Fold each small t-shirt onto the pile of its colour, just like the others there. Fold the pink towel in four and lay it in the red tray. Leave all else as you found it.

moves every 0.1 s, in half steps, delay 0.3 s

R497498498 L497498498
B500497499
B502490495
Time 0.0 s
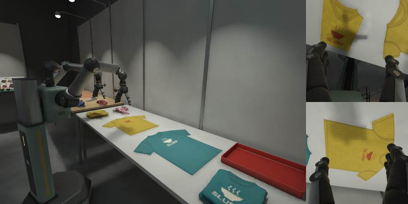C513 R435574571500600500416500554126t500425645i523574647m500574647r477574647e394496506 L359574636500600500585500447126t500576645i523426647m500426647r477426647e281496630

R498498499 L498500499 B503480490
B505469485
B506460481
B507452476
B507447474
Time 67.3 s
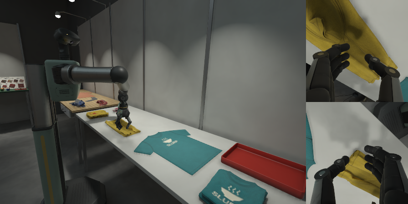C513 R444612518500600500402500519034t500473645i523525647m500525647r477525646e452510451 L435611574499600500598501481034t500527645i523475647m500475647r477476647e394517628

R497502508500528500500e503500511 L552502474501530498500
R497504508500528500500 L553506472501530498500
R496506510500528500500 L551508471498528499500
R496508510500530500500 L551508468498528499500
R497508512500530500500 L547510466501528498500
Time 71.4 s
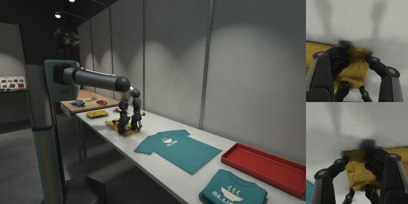C513 R442630529500600500434500575034t500473645i523525647m500525646r477524646e453524464 L466629550500600500567500425034t500527645i523475647m500475646r477476646e408525584

R497504501 Lr500498501
Rm500501501 Lm500499501
Rr500502501
hold
Rt500501500
Rm500502501 Lm500499500
Rt500503499i500498499m500499500r500499500 Lt500498500i500503500m500502500r500500501
Rt500506500i500494500m500495500r500495500 Lt500495500i500506500m500505500r500504500
R498502499t500505500i500495500 Lr500505500
Rt500505500i500495500m500495500r500495500 L496504500t500495500i500506500m500505500r500505500
Rt500505500i500495500m500495500r500495500 Lt500495500i500506500m500505500r500504500
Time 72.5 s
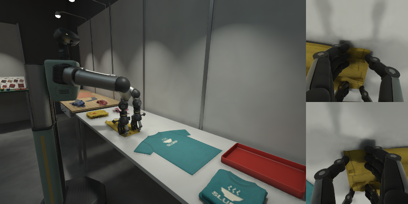C513 R442630529500600500434500575032t500474645i523524646m500524647r477524646e452524464 L466629550500600500567500425032t500526645i523477647m500476647r477476647e408525583

R498504499t500505500i500495500m500495500r500495500 Lt500495500i500506499m500505500r500504500
Rt500505500i500495500m500495500r500495500 L498504499t500495500i500506499m500505500r500504500
Rt500505500i500495500m500495500r500496500 Lt500495500i500505500m500505500r500504501
Rt500505500i500495500m500495500r500496500 Lt500495500i500504500m500505500r500503501
Rt500505500i500495500m500495500r500496500 Lt500495500i500504500m500505500r500504501
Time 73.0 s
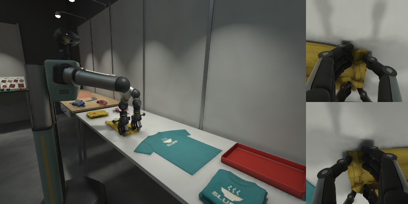C513 R442630529500600500434500575018t500481645i523516647m500517646r477517646e452524464 L466629550500600500567500425019t500519645i523486647m500483646r477483646e408526584

Rt500505500i500495500m500495500r500496500 Lt500495500i500505500m500505500r500504500
Rt500505500i500495500m500495500r500496500 Lt500495500i500505500m500505500r500504500
Rt500505500i500495500m500495500r500496500 Lt500494500i500505500m500505500r500504500
Rt500501500i500494500m500494500r500495501 Lt500494500i500505500m500505500r500504501
R498504499i500494500m500499499r500495500 Lt500493499i500505500m500501499r500504500
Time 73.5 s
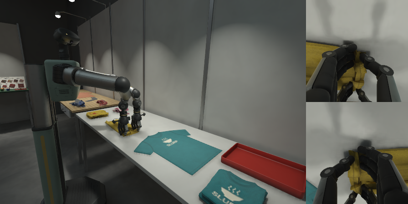C513 R442630529500600500434500575008t500486645i523508647m500512647r477511646e452524464 L466629550500600500567500425007t500513645i523493647m500489647r477489646e408526583

Ri500495500r500494500 Lt500498499i500504500m500501499r500505500
Rt500501499r500493499 Lr500506500
R498502499 L496504500r500503500
Rt500503499r500498499 Lt500492497i500502499m500503499r500502499
R500504500t500508497i500497498m500497499r500497498 Lt500487495i500504498m500506498r500504498
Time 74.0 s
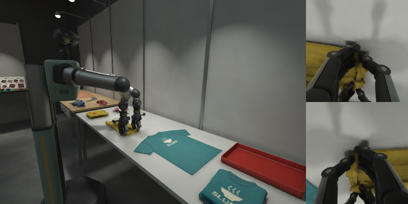C513 R442629529500600500434500575007t500486646i523502647m500511647r477507647e453524464 L466629550500600500567500425006t500512646i523499647m500488647r477492647e408525584

Rt500512495i500494497m500494498r500495497 Lt500483493i500506497m500508497r500506497
R498502499t500514494i500493497m500493498r500494497 Lt500485493
hold
R498504499i500498499m500493497
hold
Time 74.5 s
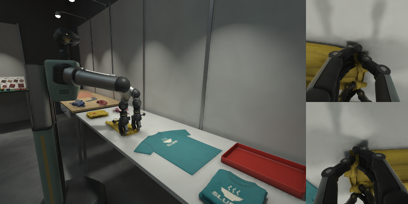C513 R442630529500600500434500575003t500490644i523496645m500511647r477504646e453524464 L466629550500600500566500425002t500508645i523505644m500488647r477493646e408525584

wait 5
L497506501
hold
L496504500
hold
hold
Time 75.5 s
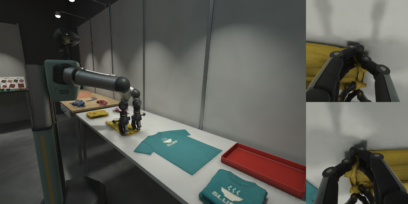C513 R442630529500600500434500575003t500491644i523494644m500511646r477504646e452524464 L466629550500600500566500425002t500508645i523505644m500488647r477493646e408525584

hold
hold
R498504499
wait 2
L497504501
R498496499 L496496502
R496484500e504474512 L494486501
R493468503e506460513 L494470506
R491452506 L492452509
R490444508498500499500r500495498 L488444511
R489442510 L485444512
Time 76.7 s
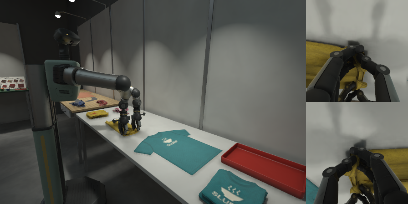C513 R442627529500600500434500575003t500491644i523494644m500512647r477503646e453519465 L466626551500600500566500425002t500507644i523505644m500487647r477493646e409524586

R486446515e502462515 L483448515e498460529
R485448517e500450523 L483450520e499452528
R482448522e499450528 L482448524e495448530
R478450524e497462527 L477448526e492450535
R475452529e497462531 L475452529e489458533
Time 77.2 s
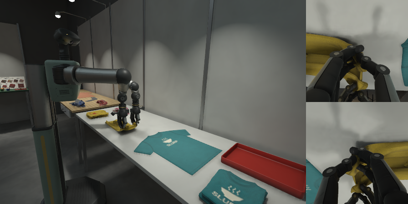C513 R439611533500600500434500575003t500491644i523494644m500512647r477503646e454509468 L463611555500600500567500425002t500507644i523506644m500487647r477493646e408512596

R474454531e494452536 L473456532
R472460534e492462542 L472460534
R470466533e491468541 L471464536
R468470536e487460546 L469470538e480464535
R468472539e486464548 L467472538e478462536
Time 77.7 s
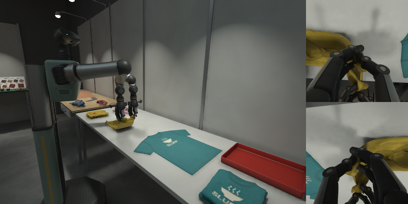C513 R433600540500600500434500575003t500491644i523494644m500512647r477503646e452497477 L457600562500600500567500425002t500507644i523506644m500487647r477493646e405501607

R466474540e486478548 L463472540e475470541
R464476543 L464478543e474484545
R464480543 L464482543
R464488543 L464486543
R464496543 L464494543
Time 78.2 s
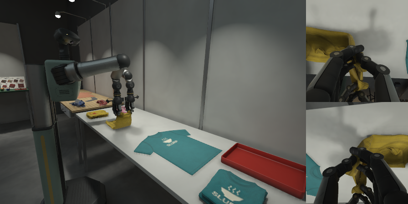C513 R424593551500600500434500575003t500491644i523494644m500512647r477503646e449489489 L448593573500600500567500425002t500507644i523506644m500487647r477493646e398493619

R464500543 L464502543
R465506542 L464508543
R464512543 L464512543
R464516543500500500500 L465514542
R465518542 L465518542
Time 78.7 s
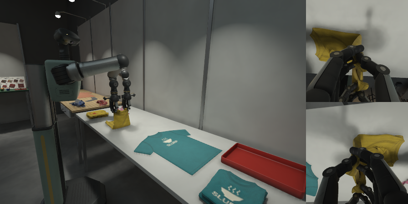C513 R415592563500600499434500575003t500491644i523494644m500512647r477503646e445490503 L439592585500600500567500425002t500507644i523506644m500487647r477493646e389491632

R467520538 L466520540
R469522535 L468522536
R470526533e476516542 L470526533
R473530532 L473530532
R474536531 L474536531
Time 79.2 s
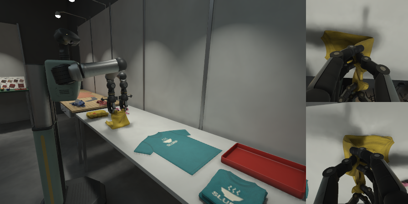C513 R405597575500600499433501575003t500491644i523494644m500512647r477503646e439495516 L430597596500600499567500425002t500507644i523506644m500487647r477493646e381494642

R476542527 L475540529
R481538523 L478538524
R485530517 L485530517
R490520508e494530510 L490520508
Re498522503
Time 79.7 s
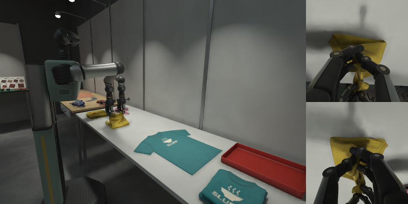C513 R399607583500600499433501575003t500491644i523494644m500512647r477503646e432502527 L423607605500600499567500425002t500507644i523506644m500487647r477493646e375500648

hold
L499496497
hold
hold
hold
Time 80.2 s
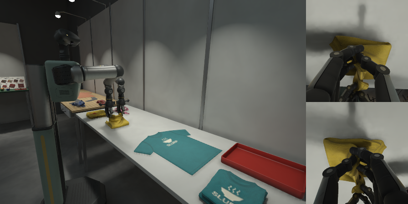C513 R398610585500600499433500575003t500491644i523494644m500512647r477503646e432506528 L422610606500600500567500425002t500507644i523506644m500487647r477493646e374502649

L501498494
hold
hold
hold
R496504500 L496504502
R492510505 L493510507
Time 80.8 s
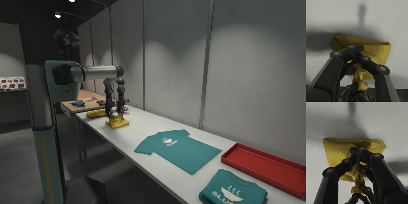C513 R398610585500600499433500575003t500491644i523494644m500512647r477503646e432506528 L422610606500600500567500425002t500507644i523506644m500487647r477493646e374502649

R489518510 L488516511
R487522513 L485522512
R486524515 L484524514
R486526515 L486524515
R485526512 L486524515
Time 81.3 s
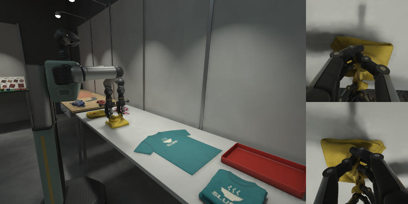C513 R396613586500600499434500575003t500491644i523494644m500512647r477503646e429508530 L420613608500600500567500425002t500507644i523506644m500487647r477493646e373504650

R487524513 L487526513
R485526512 L487526513
R488526511 L487526513
R489522510 L489522510
R491516506e491524504 L492514505
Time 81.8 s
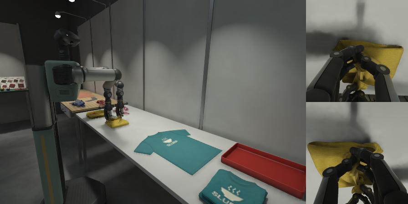C513 R393620591500600499433500575003t500491644i523494644m500512647r477503646e425514535 L417621613500600500567500425002t500507644i523506644m500487647r477493646e370508653

Re496520502 L496506502
hold
hold
hold
hold
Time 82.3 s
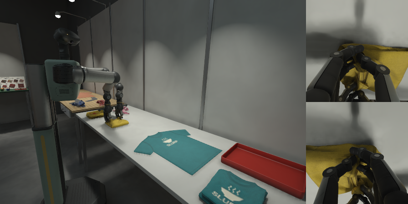C513 R391625593500600499433501575003t500491644i523494644m500512647r477503645e423518536 L415625615500600500567500425002t500507644i523506644m500487647r477493646e369510653

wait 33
R497500501502500501500t500509496i500501500r500496498 L497498498503500499500t500489495i500499500m500509497r500505498
R496498502t500501498i500510502m500498499r500504500 L496498500t500498498i500491502m500503498r500498499
R496498502503500502500t500488501i500524503m500509500r500515501 L494498501503500502500t500513500i500482502m500492499r500487500
R494498501t500480502i500528503m500515500r500521501 Lt500521501i500472503m500486499r500485500
Rt500479502i500520501m500515500r500516501 L498498499t500523501i500479502m500485500r500482501
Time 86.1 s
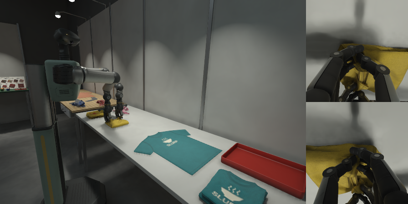C513 R391625594500600500433500575003t500491644i523494644m500512647r477503645e423518536 L415625615500600501567500425002t500507644i523505644m500487647r477493646e369510653

Rt500486501i500515500m500509500r500513500 Lt500518500i500483501m500491500r500488500
Rt500493500 Lt500513500
Rt500498500 Lt500509500i500494500r500498500
Rr500502500 Lt500506500
Lt500503500
